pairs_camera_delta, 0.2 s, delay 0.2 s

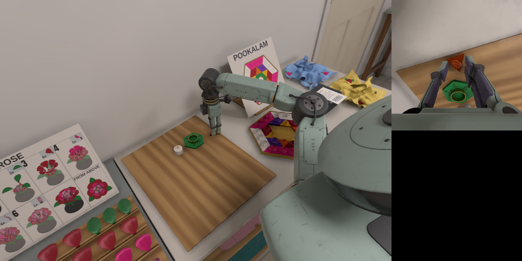R 81 -14 1050, 12 72 68, 35 62 -71, 36. Base. Camera 761, -12 -72 -68

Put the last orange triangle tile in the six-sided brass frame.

position x=+1 y=+6 z=+6 rotation rx=+0.1 ry=-0.1 rz=+0.0 grip=-36
